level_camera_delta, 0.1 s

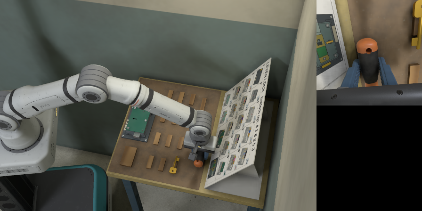R 31 1529 795, -1 100 0, -96 -1 27, 33. Base. Camera 1544, -7 83 55, 100 8 0

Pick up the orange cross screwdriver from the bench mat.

R499494498500500500468 B500500500
